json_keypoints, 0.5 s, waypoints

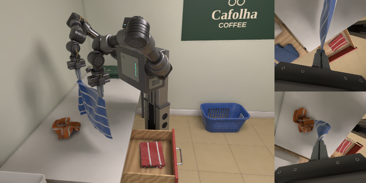R 440 -179 1222, 0 0 -100, -100 0 0, 2. L 437 161 1222, 0 0 -100, -100 0 0, 2. Base. Camera 806 1058 1723, -50 -73 -46, -81 58 -4
{"right": {"points": [440.1, -178.9, 1341.8, 450.7, -179.2, 1221.8, 428.7, -179.2, 1221.8]}, "left": {"points": [437.7, 161.6, 1342.2, 426.5, 161.4, 1222.2, 448.5, 161.3, 1222.2]}, "base": [0.0, 0.0, 0.000]}

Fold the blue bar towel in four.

{"right": {"points": [440.1, -179.0, 1341.9, 449.7, -179.3, 1221.8, 429.7, -179.3, 1221.9]}, "left": {"points": [437.7, 161.6, 1342.3, 426.7, 161.3, 1222.3, 448.2, 161.3, 1222.3]}, "base": [-0.1, 0.0, 0.000]}
